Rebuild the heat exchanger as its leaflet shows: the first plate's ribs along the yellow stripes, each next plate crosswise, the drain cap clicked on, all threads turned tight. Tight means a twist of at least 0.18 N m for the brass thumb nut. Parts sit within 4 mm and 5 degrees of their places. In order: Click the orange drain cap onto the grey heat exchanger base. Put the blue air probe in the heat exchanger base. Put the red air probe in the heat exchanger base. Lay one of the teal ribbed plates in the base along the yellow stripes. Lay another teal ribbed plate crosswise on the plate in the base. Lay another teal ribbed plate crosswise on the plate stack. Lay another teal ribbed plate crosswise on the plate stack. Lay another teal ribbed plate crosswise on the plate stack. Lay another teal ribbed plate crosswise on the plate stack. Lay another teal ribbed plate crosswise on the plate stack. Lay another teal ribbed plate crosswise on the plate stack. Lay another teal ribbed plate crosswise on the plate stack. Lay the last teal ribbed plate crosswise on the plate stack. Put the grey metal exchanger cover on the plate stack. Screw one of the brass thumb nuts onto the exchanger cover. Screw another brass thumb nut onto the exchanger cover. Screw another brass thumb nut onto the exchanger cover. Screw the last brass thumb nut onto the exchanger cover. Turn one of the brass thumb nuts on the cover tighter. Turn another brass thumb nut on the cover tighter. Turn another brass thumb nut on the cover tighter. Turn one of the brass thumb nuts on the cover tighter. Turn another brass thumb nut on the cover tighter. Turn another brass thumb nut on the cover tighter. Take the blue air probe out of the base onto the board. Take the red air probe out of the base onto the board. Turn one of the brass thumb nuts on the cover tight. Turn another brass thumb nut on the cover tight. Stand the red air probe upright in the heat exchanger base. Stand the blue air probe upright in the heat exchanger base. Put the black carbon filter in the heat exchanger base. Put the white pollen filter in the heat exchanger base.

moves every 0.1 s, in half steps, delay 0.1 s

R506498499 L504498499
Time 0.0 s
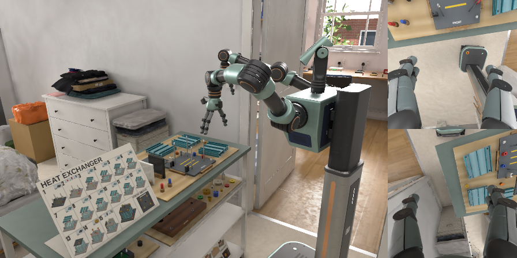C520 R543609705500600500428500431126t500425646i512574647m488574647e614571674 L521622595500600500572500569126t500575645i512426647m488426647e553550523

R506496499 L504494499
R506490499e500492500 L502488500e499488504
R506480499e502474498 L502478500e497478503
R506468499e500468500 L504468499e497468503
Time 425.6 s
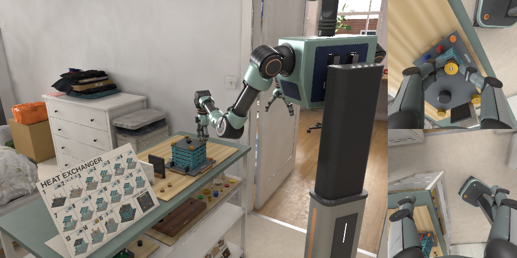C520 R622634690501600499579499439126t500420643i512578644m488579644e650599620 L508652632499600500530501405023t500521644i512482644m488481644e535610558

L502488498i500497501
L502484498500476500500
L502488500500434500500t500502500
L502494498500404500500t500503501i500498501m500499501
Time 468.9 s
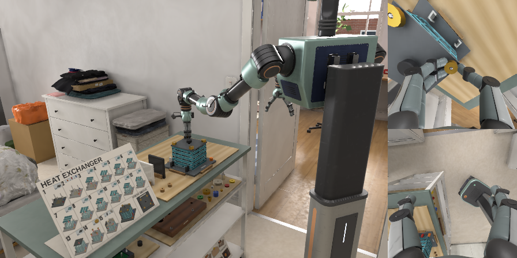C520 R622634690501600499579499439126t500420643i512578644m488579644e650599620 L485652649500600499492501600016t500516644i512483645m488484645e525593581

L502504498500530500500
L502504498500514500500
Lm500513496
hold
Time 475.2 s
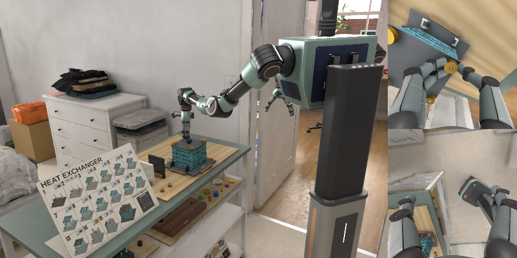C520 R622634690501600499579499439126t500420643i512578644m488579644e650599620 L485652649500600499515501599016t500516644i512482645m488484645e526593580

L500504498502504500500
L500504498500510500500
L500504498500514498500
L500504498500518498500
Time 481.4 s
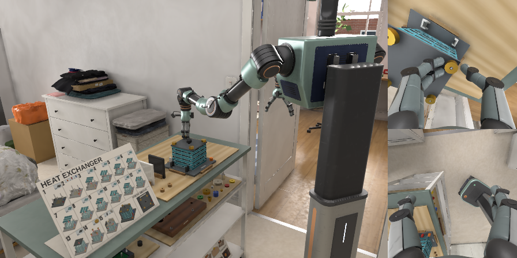C520 R622634690501600499579499439126t500420643i512578644m488579644e650599620 L485652649500600500515500599030t500524645i512477646m488477646e525593580

Li500499500
hold
Lm500499501
Lt500494501i500507501m500506501
Lt500489501i500511501m500511501
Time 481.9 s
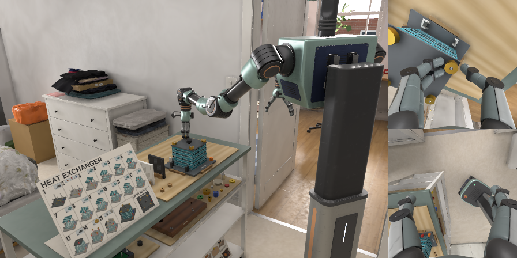C520 R622634690501600499579499439126t500420643i512578644m488579644e650599620 L485652649500600500515500599031t500524645i512476646m488477646e525593580

Lt500490500i500511500m500511500
Lt500495498i500504499m500505499
Lt500488494i500509496m500507497
Lt500481490i500514494m500512494
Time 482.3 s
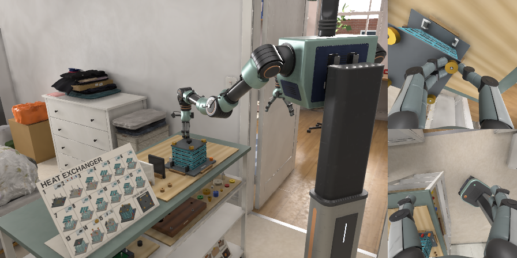C520 R622634690501600499579499439126t500420643i512578644m488579644e650599620 L485652649500600500515500599017t500518646i512483647m488484647e525593580

L504504499500504500500t500481491i500514494m500513495
L504504499500510500500t500480490i500515494m500513494
L503504497500516500500m500514494
L503502497500518500500
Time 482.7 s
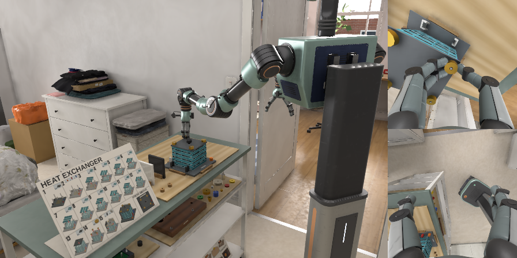C520 R622634690501600499579499439126t500420643i512578644m488579644e650599620 L485652649500600499519501598014t500516644i512484645m488485645e525593580

L502502498500518500500m500513495
L502502498500518498500
L503502497502518498500
L503502497502518500500
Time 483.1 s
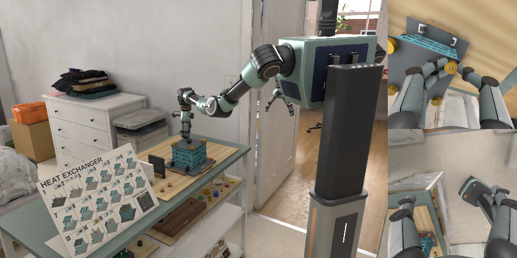C520 R622634690501600499579499439126t500420643i512578644m488579644e650599620 L485652649500600499531501595014t500516644i512484645m488485645e525593580

L502502498500518500500
L502502498500518500500
L503502497500518500500
L503502497500518500500
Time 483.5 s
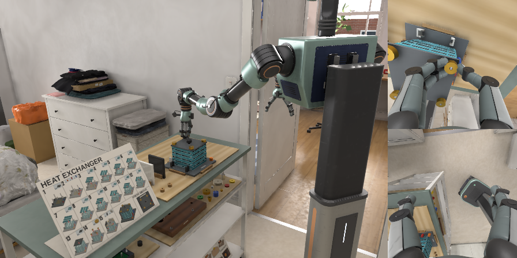C520 R622634690501600499579499439126t500420643i512578644m488579644e650599620 L485652649500600500542501591014t500516644i512484645m488485645e525593580

L502502498500518500500
L502502498500512498500
L500502498500510498500
L500502498500508500500
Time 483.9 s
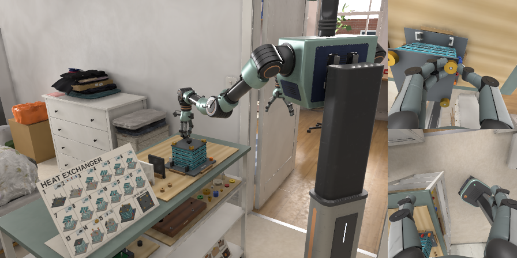C520 R622634690501600499579499439126t500420643i512578644m488579644e650599620 L486652649500600499549500587014t500515644i512483645m488486645e526593580

L500502498502508500500
L500498498500500500500
Li500517494
hold
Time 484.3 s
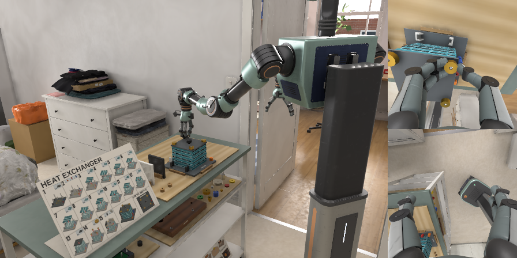C520 R622634690501600499579499439126t500420643i512578644m488579644e650599620 L486652649500600499550501587014t500515644i512483645m488486645e526593580

hold
hold
L500498498500508500500
L500498498500512500500
L500498498500510500500
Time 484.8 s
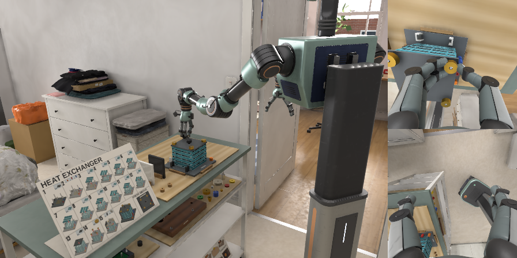C520 R622634690501600499579499439126t500420643i512578644m488579644e650599620 L486652649500600499552501585014t500515644i512483645m488486645e526593580

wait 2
L500500498t500486494i500513496m500509497
Lt500495498i500505499m500503499
Lt500501500i500499500m500499500
L500498498t500502500i500498500m500498500
L500488498t500503500i500497500m500496500
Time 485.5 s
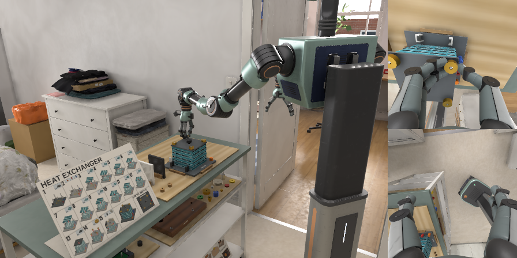C520 R622634690501600499579499439126t500420643i512578644m488579644e650599620 L486652649500600499554501584017t500518645i512482646m488485646e526593580

L500476498502506498500t500503500i500496500m500496500
L499464496502530500500t500505500i500495500m500494500
L496460489500560500500i500497501m500494501
L492468482498586500500t500504501m500496501
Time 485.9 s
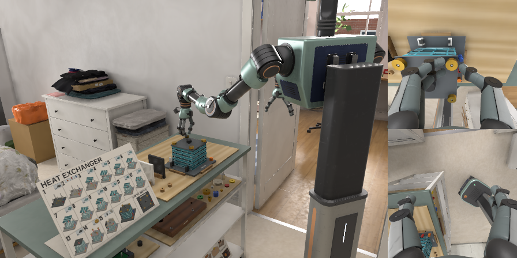C520 R622634691501600499579499439126t500420643i512578644m488579644e650599620 L485647649500600500567500575027t500522645i512477646m488479646e525593579

L487482477500602500500
L485494474500610500500
L486498472500612500500
L485498474500610500500i500499500
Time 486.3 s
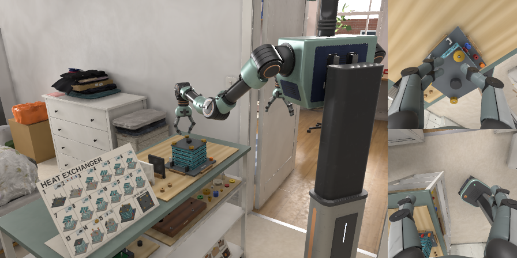C520 R622634690501600499579499439126t500420643i512578644m488579644e650599620 L482644644499600500600501508031t500525646i512477647m488476647e522594576

L487500475500612500500
L487500477500608500500
L487500477500612500500
L487498477500610500500
